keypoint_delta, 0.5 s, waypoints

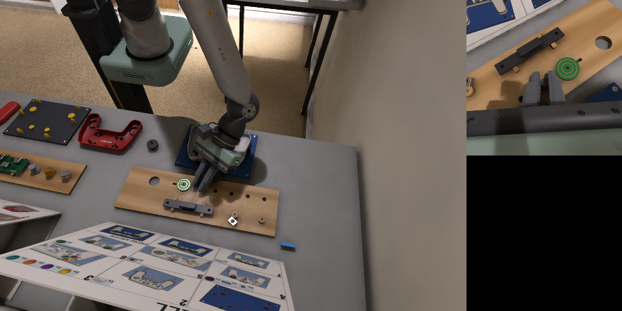R -88 587 304, -49 67 -56, -75 0 66, 11. Base. Camera 615, 0 83 55, 100 0 0

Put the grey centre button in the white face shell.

R500500500495500504504500496 B500500500
